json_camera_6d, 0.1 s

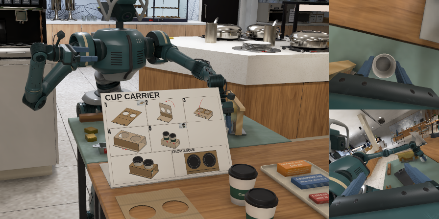R -312 -232 1679, 88 -4 48, 45 42 -79, 110. L 236 91 1655, 10 99 -12, -94 6 -32, 57. Base. Camera 572, 3 -96 -27
{"right": {"position": [-0.312, -0.232, 1.679], "rotation": [0.172, -0.907, -0.384, 0.447, 0.419, -0.790], "gripper": 0.110}, "left": {"position": [0.236, 0.091, 1.655], "rotation": [0.310, -0.145, -0.940, -0.945, 0.062, -0.321], "gripper": 0.057}, "base": [0.000, 0.000, 0.000]}

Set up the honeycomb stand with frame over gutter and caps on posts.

{"right": {"position": [-0.312, -0.232, 1.680], "rotation": [0.172, -0.907, -0.384, 0.447, 0.419, -0.790], "gripper": 0.110}, "left": {"position": [0.193, 0.071, 1.657], "rotation": [0.226, -0.141, -0.964, -0.972, 0.036, -0.233], "gripper": 0.044}, "base": [0.000, 0.000, 0.000]}
